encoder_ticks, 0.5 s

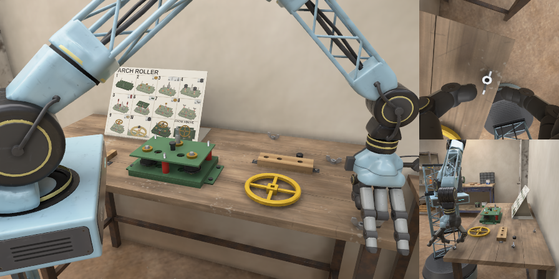R joints -16 47 -29 97 31 44 83, 759 -56 43, 0 0 -100, -37 -93 0, 35, tips 0 -31 158, 30 124 157, 0 28 160, -30 125 157. Torso joints 496. Base. Camera 244 -537 510, 24 88 -40, 96 -27 -1
1866,2587,1715,3151,2404,2550,2997,35,0,-31,158,30,124,157,0,28,160,-30,125,157,496,0,0,2048

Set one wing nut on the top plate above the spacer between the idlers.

1875,2616,1730,3142,2416,2530,2992,29,0,-29,158,30,124,158,0,26,159,-30,125,157,496,0,0,2048
